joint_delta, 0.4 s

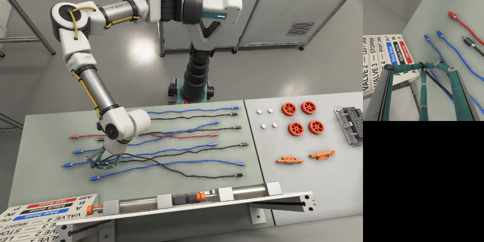R joints 120 46 -123 91 -117 83 106, 682 -419 102, 38 -58 -72, -35 63 -69, 8, tips 0 -12 196, 9 6 199, -7 5 199. Torso joints 292. Base. Camera 797 -125 904, -38 3 -93, -6 100 6

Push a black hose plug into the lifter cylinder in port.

R564574485653425430406554t500530487i449475466m551477466 B500500500
